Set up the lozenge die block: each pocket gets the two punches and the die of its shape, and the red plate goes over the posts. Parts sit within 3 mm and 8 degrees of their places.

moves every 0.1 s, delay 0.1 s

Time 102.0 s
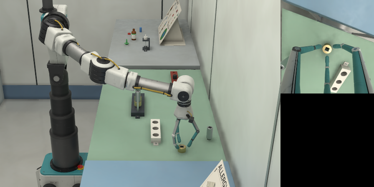C526 R548766665500600500402500521047t500470699i526515700m474515699e459676672

R499509502500500500500t500505500
R499504502t500505500i496498500m504498500
Rt500505500i496498500m504498500
Rt500501500i495498500
R498499501t500501500i498499500m501500500
Rt500507498i491495497m508495498
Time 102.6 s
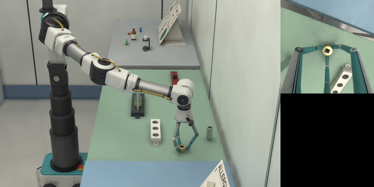C526 R548769665500600500402500521034t500477700i520512700m479512699e460677673

Rt500515496i484491494m516491495
Rt500518494i479488492m521488492
R498497501
R497490503
R496481506i480487492
R491471519
R486466534
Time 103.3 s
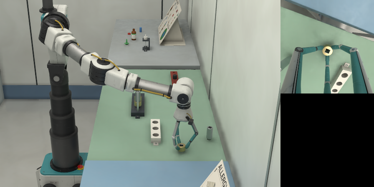C526 R547767666500600500402500521032t500479699i520512699m480512699e459677673

R480466549
R475469558e485487485
R473473563500499500500
R472476565
R472478566
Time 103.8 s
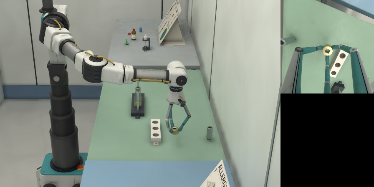C526 R540755686501600500402501520032t500479699i520512699m480512699e453671666

R472478566501499501500
R472478566
R472479565501499501500
R472479565
R472479565500498500500
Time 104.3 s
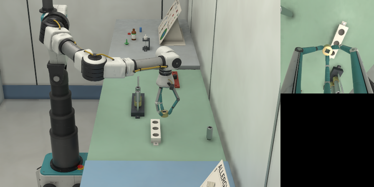C526 R528746714501600500402501519032t500479699i520512699m480512699e453669666

R472478566
R472479566e518496515
R472479566501499501500e521495518
R472479565
R472479565500499501500
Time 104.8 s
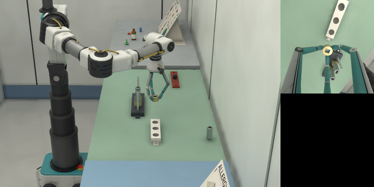C526 R518739738501600500402501517032t500479699i520512699m480512699e459668670

R472479565
R472479565500499500500
R472480565
R472483566501498500500
R472490565
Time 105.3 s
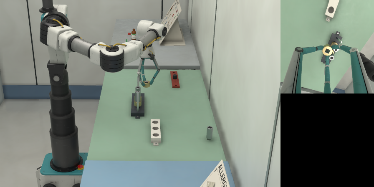C526 R507731766501600500401501516032t500479699i520512699m480512699e472666685

R474507561t500515496m520487492
R477525554500499501500
R482542541
R488550528e506524519
R492549516
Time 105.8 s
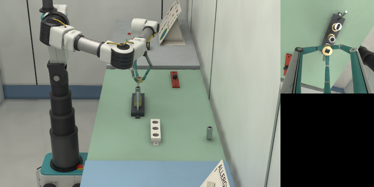C526 R498741786500600500401500515032t500478699i520511699m480512699e480673700

R495542508
R497532504
R498523502
R499513501
hold
